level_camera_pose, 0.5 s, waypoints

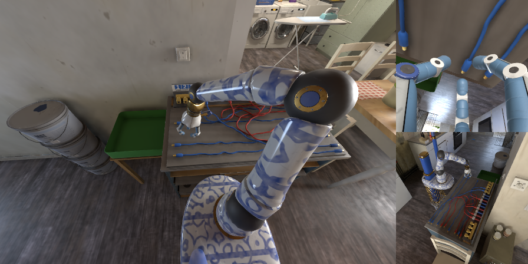R -52 539 409, -22 97 5, -9 4 -100, 35, tips 0 -26 147, 22 13 146, -22 13 146. Base. Head -4 53. Camera 652, 0 80 60, 100 0 0
R487635352478597505491504400035t500500500i500500500m500500500 B500500500 E500500

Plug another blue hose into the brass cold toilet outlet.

R479642332478597498522503402035t500501499i500499500
